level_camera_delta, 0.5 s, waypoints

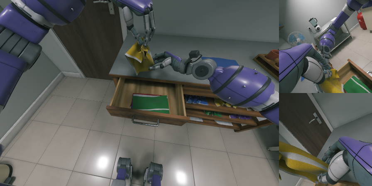R 57 300 374, -92 39 1, 1 0 100, 33, tips 15 21 125, 21 69 125, 4 69 125, -13 70 121. L 9 162 321, 20 98 -6, -93 21 31, 0, tips 22 -45 122, 25 -59 127, 5 -55 126, -13 -50 122. Base. Head 8 56. Camera 1225, 0 83 56, 100 0 0

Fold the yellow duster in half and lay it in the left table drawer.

R500500500500500500482t500509500i500490500m500490500r500490500 L500500500t497477488i495521491m500509495r500500500 E500499
